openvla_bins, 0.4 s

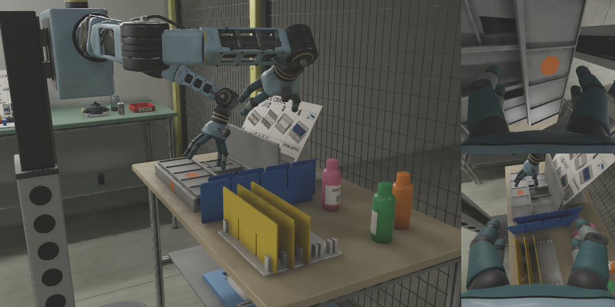R 94 -123 1107, -20 42 88, 96 -9 26, 112, tips 19 -66 131, 19 66 131, -19 66 131, -19 -66 131. L -87 21 1537, -35 94 8, -83 -27 -48, 112, tips 19 66 131, 19 -66 131, -19 -66 131, -19 66 132. Base. Camera 525, -2 -96 -27

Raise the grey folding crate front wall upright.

128 128 128 128 128 128 255 128 128 128 128 128 128 128 128 128 128 128 128 129 153 136 130 128 128 182 128 115 128 128 141 128 128 141 128 128 115 128 128 128 128
